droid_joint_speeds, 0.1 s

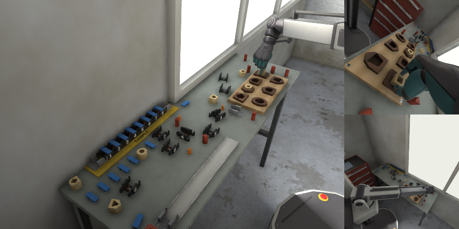R joints 17 75 270 30 -98 -128, 694 -116 44, 1 0 -100, -32 95 0, 9, tips 16 26 122, 16 68 123, 7 32 70, -8 29 64, -17 31 56. Torso joints 689. Base. Camera -68 1010 761, 63 -46 -62, -59 -81 0

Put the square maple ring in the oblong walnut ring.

[0.00, 0.00, 0.000, 0.00, 0.00, 0.00, 0.90, 0.010, -0.010, 0.000, 0.000, 0.024, 0.001, 0.000, 0.000, 0.000, -0.010, 0.000, -0.010, 0.000, 0.000, 0.000, 0.000, 0.000, 0.000, 0.00]
